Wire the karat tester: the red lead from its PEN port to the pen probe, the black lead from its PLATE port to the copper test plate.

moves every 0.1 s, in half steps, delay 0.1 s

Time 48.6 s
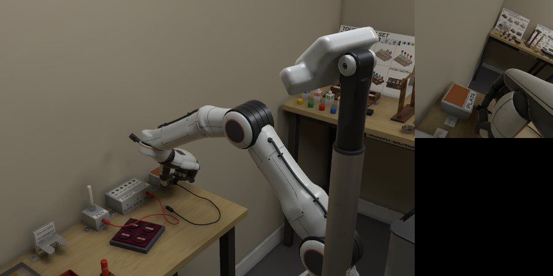C528 R466749637484597517571500570000t524552654i526578657m509564588r486561579l468560572e523644535

R493496509500504502500
R493498509500504502500
R491498510500504500500
R490498512500504500500
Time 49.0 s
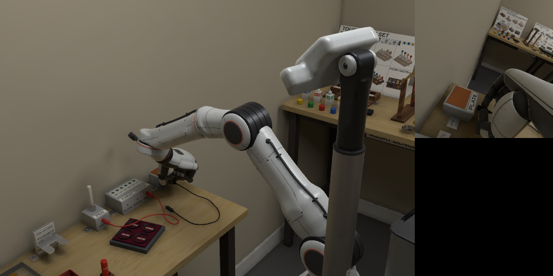C528 R464749638484597517573500568000t523552654i526578657m509564588r486561579l468560572e521646536

R490496512
R490496512
R493498509
hold
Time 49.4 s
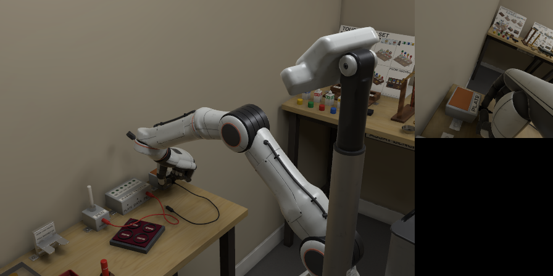C528 R463749639484597517574500567000t522552654i526578657m509564588r486561579l468560572e521647537

Rt505521489i505479487
hold
R495496507
R500498502
R504498499
R506498497
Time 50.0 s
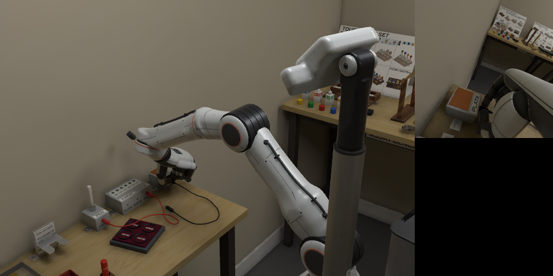C528 R463749639483597518574500567000t522552654i526578657m509564588r486561579l468560572e521647536

R507498495
hold
hold
Rt503520490i504481488
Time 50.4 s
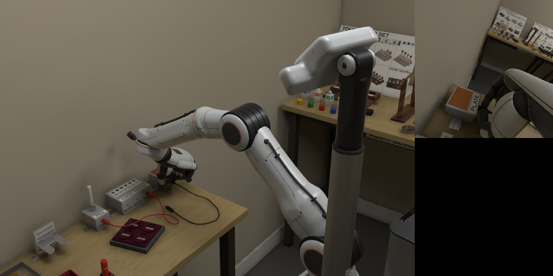C528 R464749639484597518574500568000t524552654i526578657m509564588r486561579l468560572e521646536

R504498499t501510496i502490495
Rt500499500i500499500
R504496499i500501500
Rt500498500i499502500
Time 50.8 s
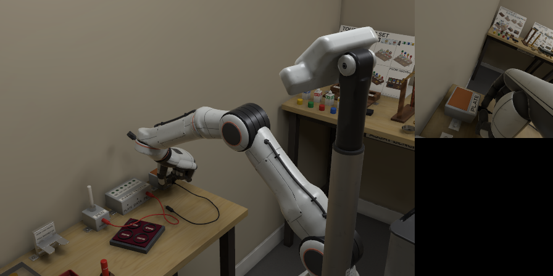C528 R464749639484597517574500567000t524550655i526578658m509564588r486561579l468560572e521646536

Rt500498499i500503499
Rt500497500i499504500
Rt501492500i499510500m500498507r500499502l500499502
Rt501494500i499509500m500499508r500497509l501497507
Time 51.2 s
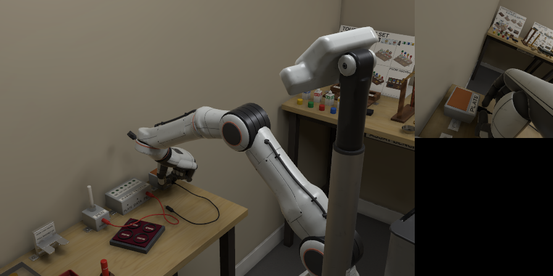C528 R464749639484597517574500567005t524547655i525584657m509564590r486561579l468560572e521646536

Rt500497500m500499508r500498507l501498505
Rm500500509r500496507l502498508
R502494498m500500508r500497505l500500504
R503480495500500498500m500498505r500498505l500500504
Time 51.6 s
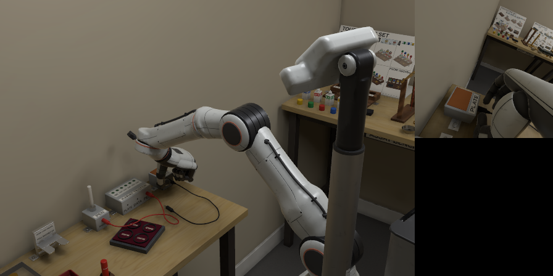C528 R464748639484597518574500567011t524544655i525590657m509562602r486556589l469556581e521646536

R506462489t501500500m500500503l500500502
R508444476m500500502r500501502l501500502
R509438458500502500500r500501502
R506450428502504502500r500501502l501499501
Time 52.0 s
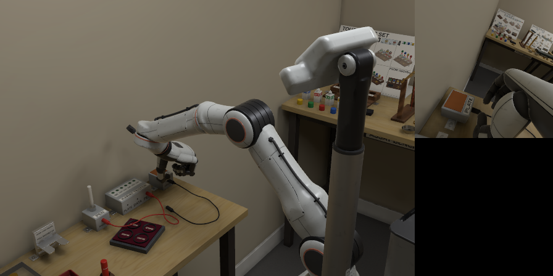C528 R465738634484597518574500567011t525544655i525590657m509562605r486556592l469557583e525640531

R504474402502504502500l500499501
R500506392500506500500
R499534397500506500500l500499501
R500556425498504500500
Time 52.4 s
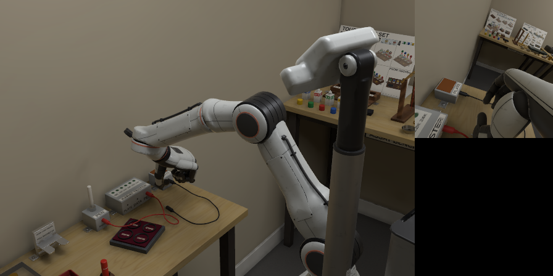C528 R466738613484597521577499564011t525544655i525590657m509562605r486557594l469556584e528633520

R500562451498502500500
R502554475l501500500
R502542489
R502520498
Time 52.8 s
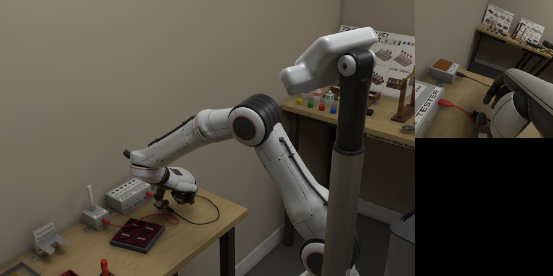C528 R465750606484597521578499563011t525544655i525590657m509562605r486557594l470555585e525634519

hold
hold
hold
hold
R500502500
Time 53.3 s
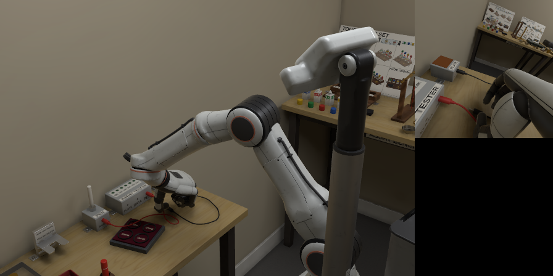C528 R465751606484597520577500563011t525544655i525590657m509562605r486557594l470555585e525634520

R498506498500498500500
R496508499
R496508499500496502500
R498508498
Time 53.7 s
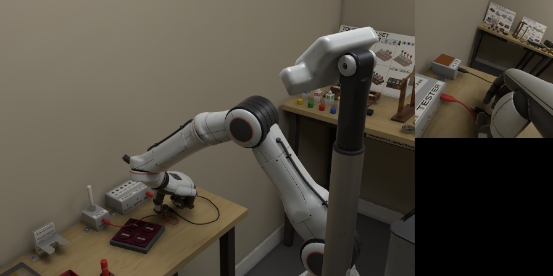C528 R464753606483597520576500565011t525544655i525590657m509562605r486557594l470555585e524635520

R502508500
R502510500
R502510500
R504510497
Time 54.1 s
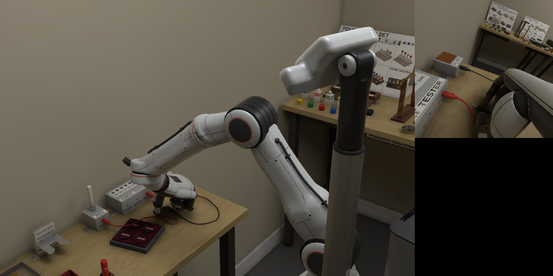C528 R464755606483597520576500565011t525544655i525590657m509562605r486557594l470555585e523636521

R504510499t499500500
R502510500
R502498500
hold
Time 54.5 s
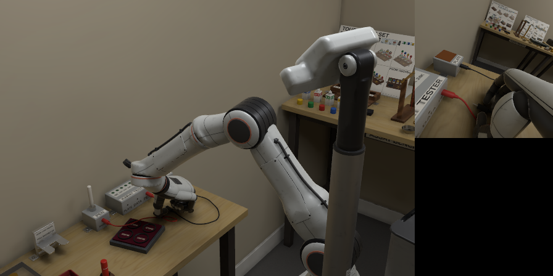C528 R464756606483597520576500565011t525544654i525590657m509562605r486557594l470555585e523636521

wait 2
Rt499499501
hold
Rt499502501i500497500
Rt499505500i500495500
Ri500495500
Rt500504500i501494500
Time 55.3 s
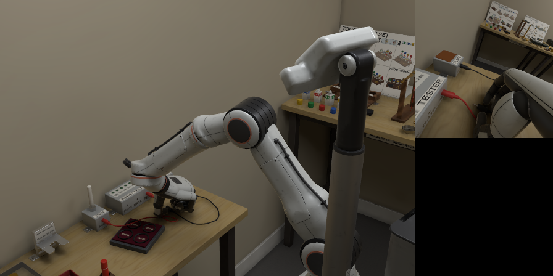C528 R464756606483597520576500565006t525547655i525587657m509562605r486557594l470555585e523636521

Rt500502500i501495500
Rt500502500i501495500
R502500500t499503500i500495500
Rt499503500i500495500
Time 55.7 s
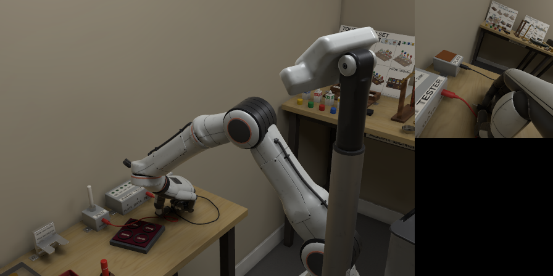C528 R464756606483597520576500565000t525550655i526581657m509562605r486557594l470555585e523636521

Rt500502499i500496498
R502502498t501511495i502488494m500500497r500501497l500501497
Rt502519490i504481488m500499495r500500496l501500496
Rt502521489i504479487r500500496l501501496
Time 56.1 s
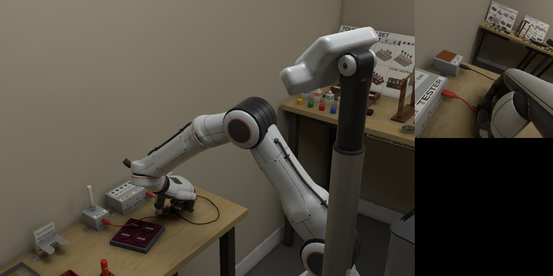C528 R464756606483597520576500565000t525552654i526579657m509562603r486557592l470556583e523636521

Ri504480488m500500495r500500496l501501496
Rm500500495r500500496l501501496
Rr500501496
Rm500500496r500501496l500501497
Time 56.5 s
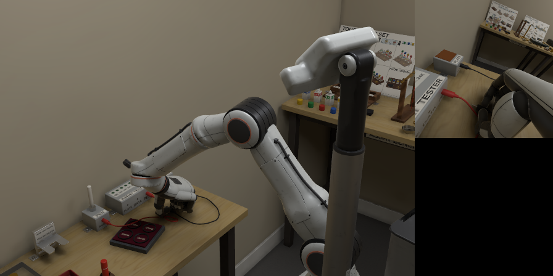C528 R464756606483597520576500565000t525552654i527578656m509561597r486557587l470557578e523636521

Rm500500496r500501496l500501497
R502496500
R502482500m500501496r499501496l500501497
R500464502t502519490i503482489
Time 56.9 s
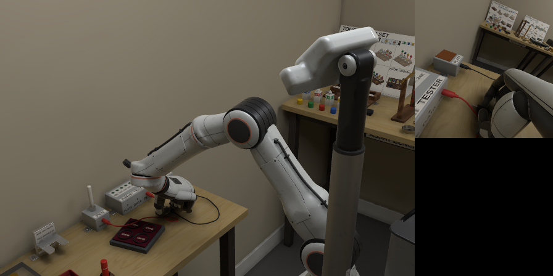C528 R464756606483597519576500565000t525552654i527578656m509561593r486558583l470558575e524636520

R493442505t502515493i502486492m500501497r499501497l500501497
R481430505503498504500t501510496i501490495m500501497r500502498l500501498
R457424497505496505500m500502498
R436436482505494503500t502513494i503488493r500502499
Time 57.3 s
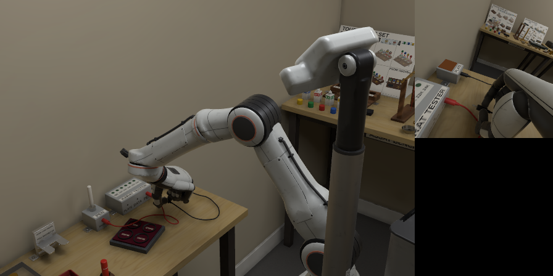C528 R461743606481596521575501566000t524552654i526578657m509563588r486560579l469559572e526633517

R421472464502492500500t502514493i503486492
R421514454498490498500t502516492i503484491m500500501l500500501
R435542462497492496500t503518491i503483490
R458550479498496498500t503520489i503481488
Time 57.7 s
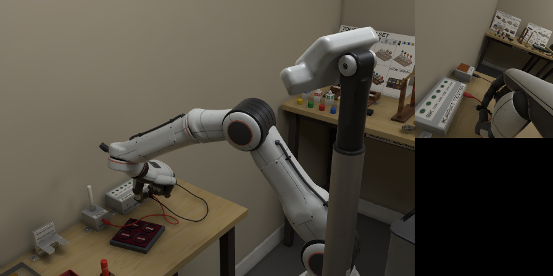C528 R444740598481596520571500570000t524552654i526578657m509564588r486561579l468560572e518638516

R473546494498498500500t503521489i504480488
R483532507
R493516507
R500504502t503517491i503484490m500500499r499501500l501500500
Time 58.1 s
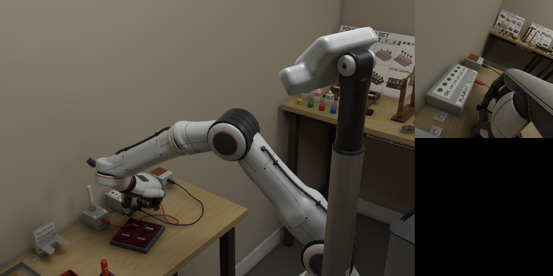C528 R438749598482597519571500571000t524552654i527578657m509564589r486561579l468560572e513643518

Rt503514493i502487492
Rt502510495i502491495r500501499l501500499
R502498502
R499498504497502496500
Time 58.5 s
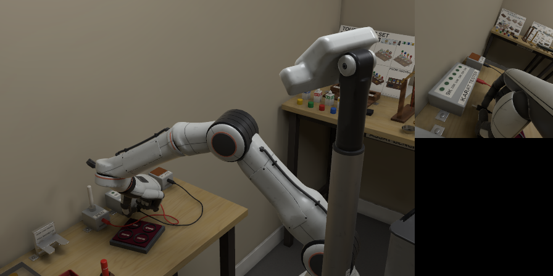C528 R438749598481596519571500571000t524552655i526578657m509564588r486561579l469560572e513642518

R495498507495504495500m500500501l500500501
R493500507495504497500
R495498507t502512495i502488494r499500501
R495498507t502513494i502487493
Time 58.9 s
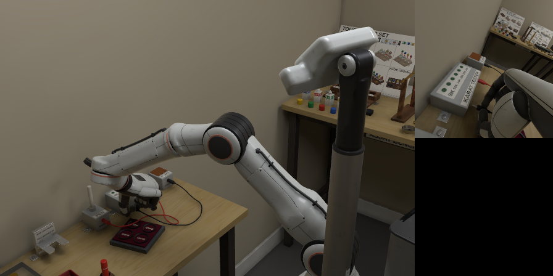C528 R437749599484597516572500569000t524552654i526578657m509564589r486562578l468560572e510646520

R497498505
R499498504
R499496504
R499498504
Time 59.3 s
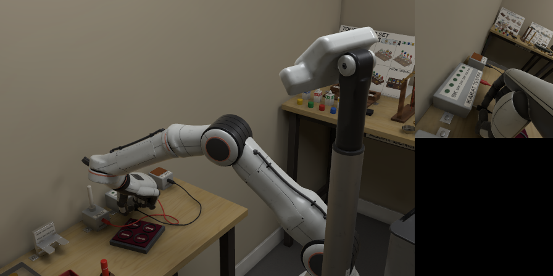C528 R436749600484597516572500569000t524552655i526578657m509564589r485561579l468560572e510647520

R498498502
hold
Rt503514493i503487492
Rt503516492i503485491
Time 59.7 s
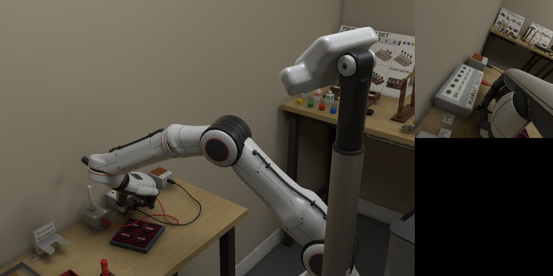C528 R435749600484597516572500569000t524552655i526578657m509564589r485561579l468560572e509647520

Rt503518491i503483490
Rt503521489i504480488
R499498504t504521489
R493496507500502500500i500479487
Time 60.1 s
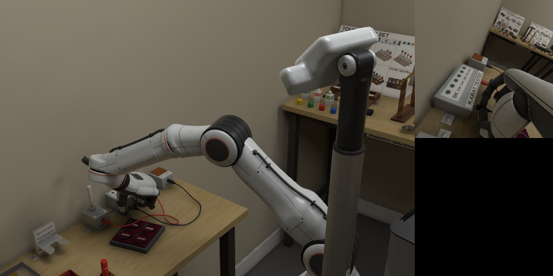C528 R435749601484597516572500569000t523553655i528578657m509564589r485561579l468560572e509647521

R491496508500504500500
R491498510500504500500
R493498509500504500500
R492498511
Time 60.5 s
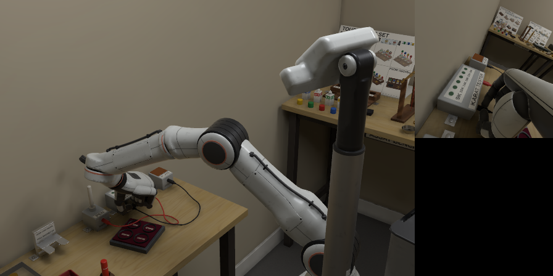C528 R434749602485598517575500567000t522553655i526578657m509564589r485561579l468560572e507650522

R490496512
R488498512
R493498509
R493496509
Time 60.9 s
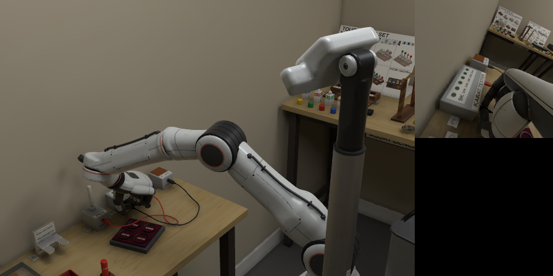C528 R433749602485598517575500566000t522553654i526578657m509564589r485561579l468560572e506652522

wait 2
R499496504
R504496499
R508496497500500500500
R508496497
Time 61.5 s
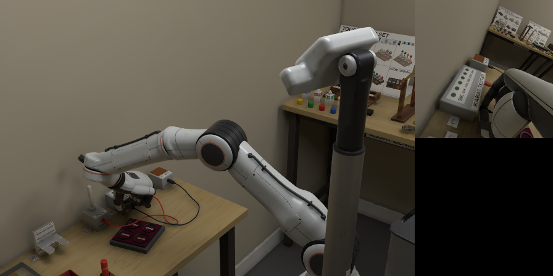C528 R433749602485597517574500567000t523553655i526578657m509564589r485561579l468560572e507650522

hold
hold
Rt502511494i502489494
R504498499t499500500i500499500
R504496499t500499500i500501500
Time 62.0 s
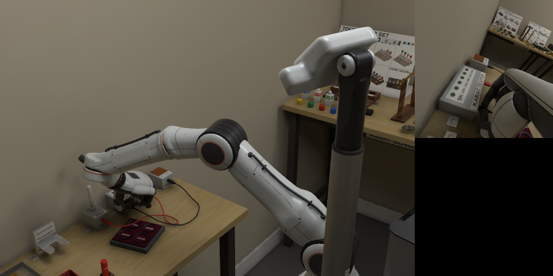C528 R433749602485597517574500567000t523552655i526578657m509564589r485561579l468560572e507650522

R504496499t500499500i500502500
Rt500498499i500502499
Rt500498499i500503499
R502498500t501492500i499509500m500498506r500497504l501497503
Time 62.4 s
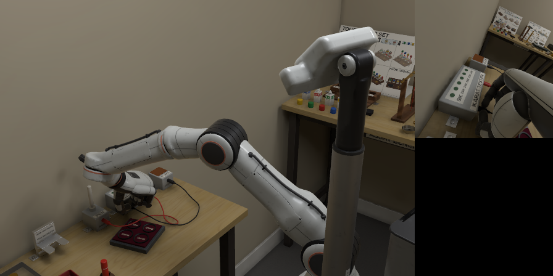C528 R433749602485597517575500567001t523550655i526580657m509564589r485561579l468560572e507650522

Rt501493500i498509500m500497510r500498504l501498503
Rt501496500i499507500m500498512r500497509l501498506
Rm500500509r500500506l501499504
R504494499m500501506r500499504l502497505
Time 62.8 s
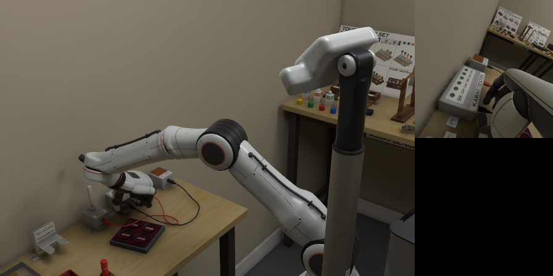C528 R433749602485597517575500567011t524543655i525590657m509561600r485558586l469557577e507650522

R506482497t500494500i499505500r500500503l501498504
R511466492502502500500t499488502i498511500m499500502r500500503l501498504
R521448482502502502500t497485508i498512506r500500503l501500503
R532434472505500505500t496490507i498508506m500500501r500500503
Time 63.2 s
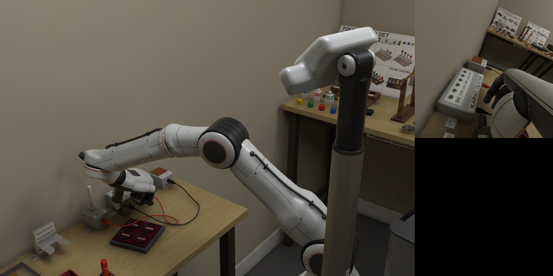C528 R434744601485597518575499566023t523536656i524598657m509562604r486558591l470554582e510646520

R550426459508500509500i498506507l500501502
R565428449512502512500t498499502i499503503r500499502
R570434444515500516500
R572442444515500516500
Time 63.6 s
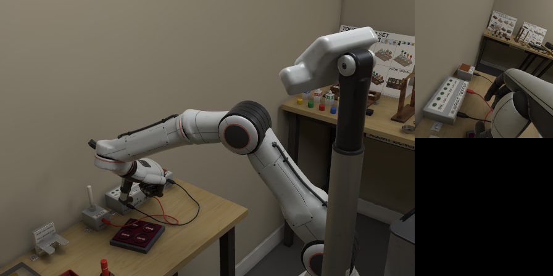C528 R445729592477594525575501566034t520528663i521606665m509562605r486557594l469555585e528629509

R575446439515500518500t502499500
R577450437518498521500t502499500
R571458442516498522500
R566464448513498520500
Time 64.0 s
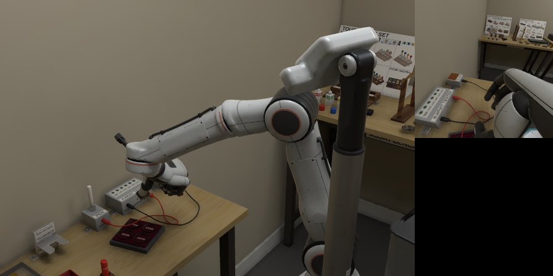C528 R460717580462585536573504568035t521527663i522606665m509562605r486557594l469555585e553619496

R550474461511498514500
R536482472508498511500
R522490484503500506500
hold
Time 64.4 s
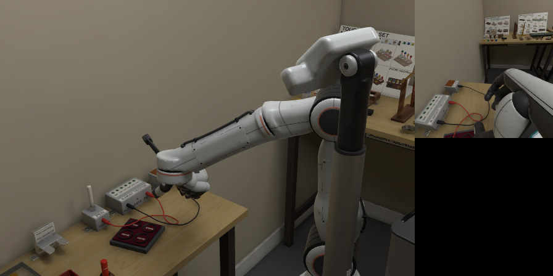C528 R470712572451577542571507570035t521527663i522606665m509562605r486557594l469555585e568617491

hold
R500500502500500500500
hold
hold
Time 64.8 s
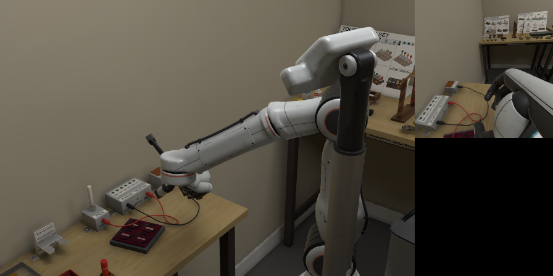C528 R470712572451577542572508569035t521527663i522606665m509562605r486557594l469555585e568617491

hold
hold
hold
hold
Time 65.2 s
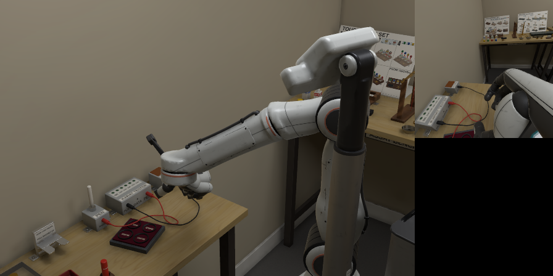C528 R470712572451577542572508569035t521527663i522606665m509562605r486557594l469555585e568617491

hold
hold
hold
hold
